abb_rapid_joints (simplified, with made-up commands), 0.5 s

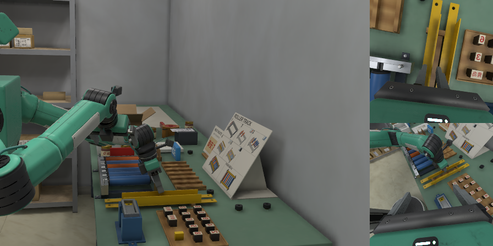R joints 68 70 -51 132 -74 60 -12, 463 -181 285, 25 71 -66, 94 -33 0, 110. L joints 65 19 -72 96 -132 94 69, 634 25 57, 34 0 -94, 1 -100 0, 24. Torso joints 609. Base. Camera 380 -1532 600, 21 96 -19, 98 -21 3
T_ROB_R: MoveAbsJ [68.0,70.2,-51.0,131.7,-74.4,60.2,-11.6], v10, fine, tool0;
T_ROB_R: g_MoveTo 110.0;
T_ROB_L: MoveAbsJ [65.3,19.3,-72.1,95.7,-131.5,93.8,68.8], v10, fine, tool0;
T_ROB_L: g_MoveTo 24.1;
Set_torso [608.6];
Set_base [0.0,0.0,0.0];

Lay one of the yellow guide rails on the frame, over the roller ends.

T_ROB_L: MoveAbsJ [64.2,19.4,-72.8,95.1,-132.6,92.4,68.7], v40, fine, tool0;
Set_base [0.1,-0.1,0.0];
